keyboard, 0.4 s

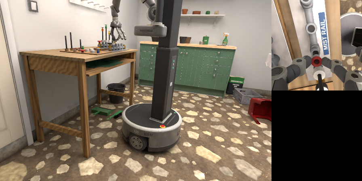R -204 32 1775, 6 100 -4, 85 -7 -53, 20, tips 0 -23 175, 30 94 176, 0 20 177, -30 102 174. Base. Camera 999, 1 32 95, 100 -5 0

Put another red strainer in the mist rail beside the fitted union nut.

> f18 x15
